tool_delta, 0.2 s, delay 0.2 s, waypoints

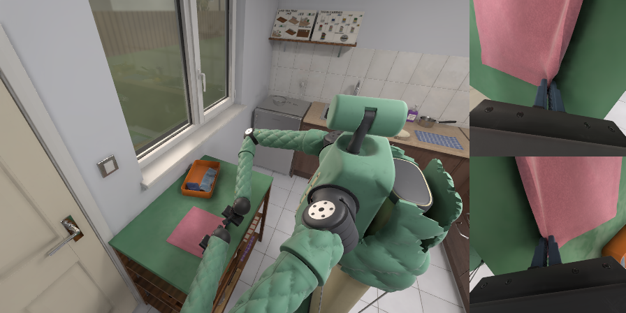R -26 997 745, -39 90 20, -80 -43 41, 5. L -122 996 565, -38 90 20, 80 43 -41, 5. Base. Camera 1824, 1 58 81, 100 -2 0

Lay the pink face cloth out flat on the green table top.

R500500500501500500539 L501500500500500500539 B500500500
